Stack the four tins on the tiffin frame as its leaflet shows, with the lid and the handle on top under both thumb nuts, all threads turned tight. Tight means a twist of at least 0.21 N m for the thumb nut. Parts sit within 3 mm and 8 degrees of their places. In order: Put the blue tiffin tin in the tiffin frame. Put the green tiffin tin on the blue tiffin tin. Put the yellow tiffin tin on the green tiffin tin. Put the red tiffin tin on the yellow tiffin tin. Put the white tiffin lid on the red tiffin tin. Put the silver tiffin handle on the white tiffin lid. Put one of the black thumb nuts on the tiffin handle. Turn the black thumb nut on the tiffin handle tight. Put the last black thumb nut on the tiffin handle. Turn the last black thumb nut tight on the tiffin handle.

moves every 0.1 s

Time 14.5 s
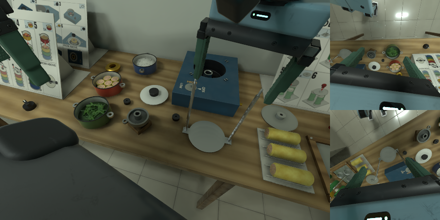C550 R526545301500600500414500552110e584504250 L442538302500600500415500552110e371498275 E531550

hold
R500497500e501504503 L500497500e498506510
R499490500e501506506 L500490499e497510522
R499482500e499503507 L500483500e497505525
R500475500501500499500e498497506 L500476500501500500500e499496519
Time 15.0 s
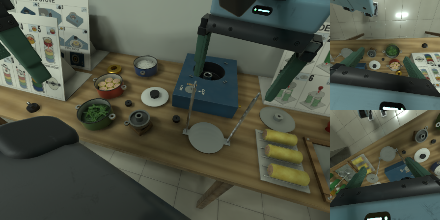C550 R527544302500600500414500551110e584511253 L442537303501600500415500552110e370506283 E531550

R501473499e496493504 L500474500e501488512
R500478499e497491502 L500478499500500500500e501486507
R500483500e497490501 L500482500e500485505
R500483501e497490501 L500483501e500484505
R500486501499500500500e498492501 L501486501e500484505
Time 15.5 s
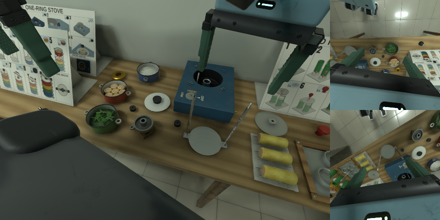C550 R529544305500600501414500551110e585517258 L444537307501600501415500552110e373510291 E531550

R500495501499500501500e499499502 L501494501499500500500e500490506
R501502500 Le500498504
hold
hold
hold
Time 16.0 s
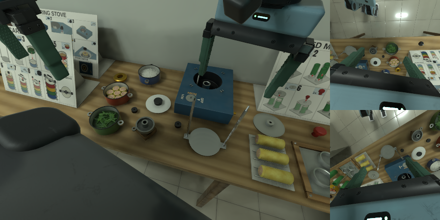C550 R530547306499600500414500551110e585521260 L445540308501600500415501552110e373511293 E531550

E499500
E486500
E458500
E426500
E403500
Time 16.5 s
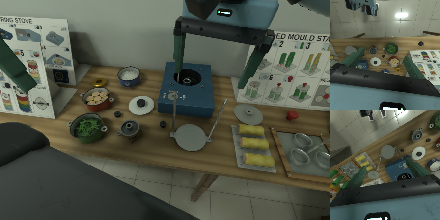C550 R515547311499600500406500534110e578521276 L431540296501600500406501534110e364511268 E520550

E400500
E418501
E450501
hold
hold
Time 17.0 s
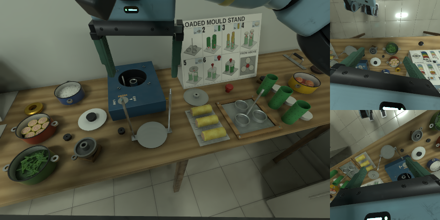C550 R487547311500600500400500500110e559521300 L414540270501600500400501501110e360511220 E500550

hold
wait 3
B501499501
B505494505
R500500501 B513487511
B521479517
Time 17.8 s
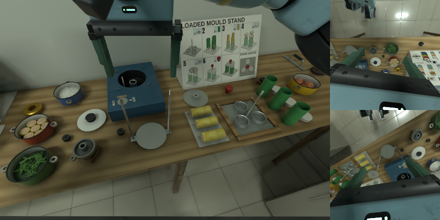C550 R487547312500600500400500500110e559521301 L414540269501600501400501500110e360511220 E500550

B526473521
B529471524
B528471524
B525474522
B520480517
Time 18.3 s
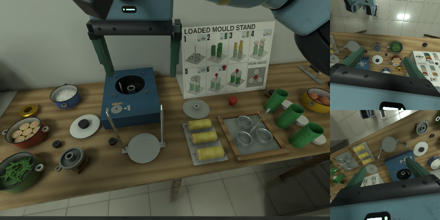C550 R487547312500600500400500500110e558520300 L413540269501600500400501500110e359511219 E500550

B513488511
hold
L497500498500500500500 B500499500
L498500497 B500500500
B501499501
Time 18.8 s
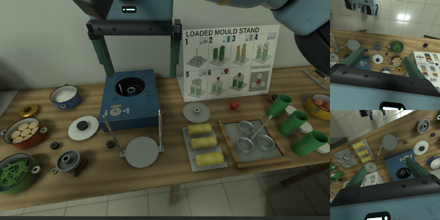C550 R487547312500600500400500500110e559521301 L413540269500600500400500500110e360511220 E500550

B502497502
B503496503
B504496503
B505496503
B505495504
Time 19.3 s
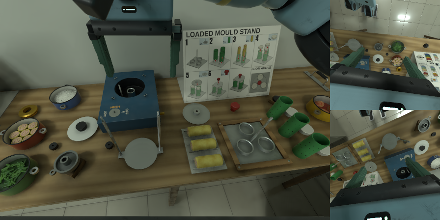C550 R487547312500600500400500500110e558521300 L413540269500600500400500500110e360511220 E500550

B505494505
B505494505
B506494505
B506494505
B507493506
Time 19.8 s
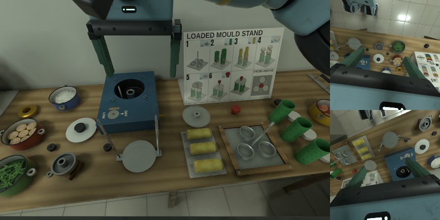C550 R487547312500600500400500500110e558520300 L413540269500600500400500500110e360511220 E500550

B507493506
B507492506
B507492506
B507492506
B508493506
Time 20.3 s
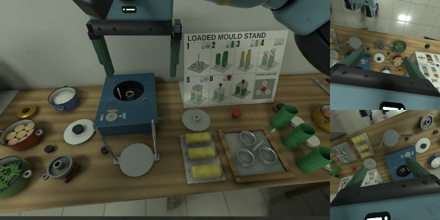C550 R487547312500600500400500500110e558520300 L413540269500600500400500500110e360511220 E500550

B508493506
B507492507
B507492507
B507492506
B507493505
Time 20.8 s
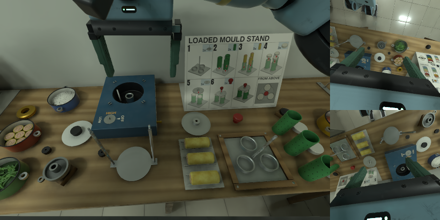C550 R487547312500600500400500500110e558521300 L413540269500600500400500500110e360511220 E500550

B507493505
B506494506
B505494505
B505494505
B505495504
